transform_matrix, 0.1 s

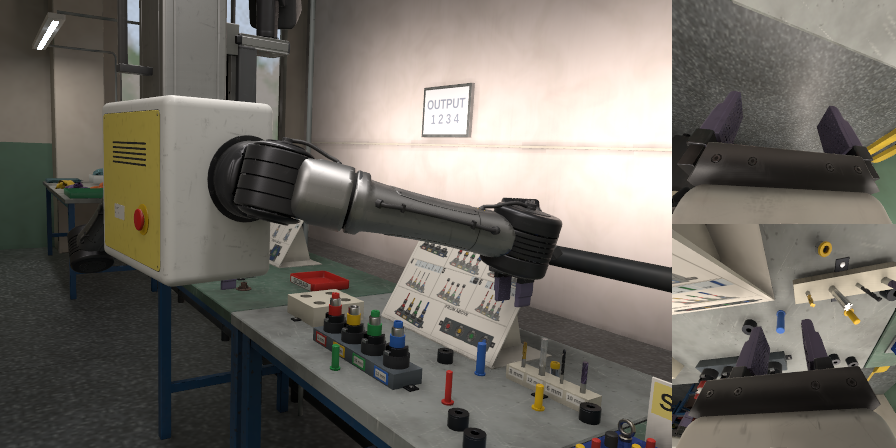R 625 -240 164, 0 0 -100, -11 -99 0, 42. L 257 368 118, 0 0 -100, 0 -100 0, 94. Base. Camera -395 -918 458, 62 78 -13, 78 -62 4
right matrix: 0.994 -0.108 -0.001 0.625 -0.108 -0.994 -0.001 -0.240 -0.001 0.001 -1.000 0.164; gripper: 0.042
left matrix: 1.000 0.000 0.000 0.257 0.000 -1.000 -0.001 0.368 0.000 0.001 -1.000 0.118; gripper: 0.094
base: 0.000 0.000 0.000

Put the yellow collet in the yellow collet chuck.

right matrix: 0.991 -0.133 0.002 0.648 -0.133 -0.991 0.000 -0.278 0.002 0.000 -1.000 0.157
left matrix: 1.000 0.000 0.000 0.257 0.000 -1.000 0.000 0.369 0.000 0.000 -1.000 0.118
